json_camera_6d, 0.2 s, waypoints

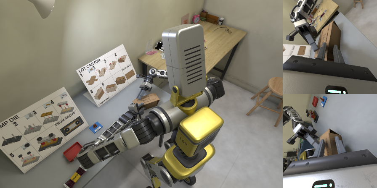R -17 28 1234, -49 86 -12, -29 -4 95, 34. L 9 84 1186, 52 -35 78, 24 93 26, 24. Base. Camera 991, -1 -68 -74
{"right": {"position": [-0.017, 0.028, 1.234], "rotation": [-0.820, -0.504, -0.272, -0.294, -0.037, 0.955], "gripper": 0.034}, "left": {"position": [0.009, 0.084, 1.186], "rotation": [0.818, -0.057, -0.572, 0.245, 0.935, 0.257], "gripper": 0.024}, "base": [0.000, 0.000, 0.000]}

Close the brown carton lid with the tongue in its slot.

{"right": {"position": [-0.017, 0.031, 1.238], "rotation": [-0.822, -0.500, -0.273, -0.293, -0.040, 0.955], "gripper": 0.034}, "left": {"position": [0.008, 0.084, 1.189], "rotation": [0.819, -0.060, -0.570, 0.243, 0.937, 0.251], "gripper": 0.024}, "base": [0.000, 0.000, 0.000]}
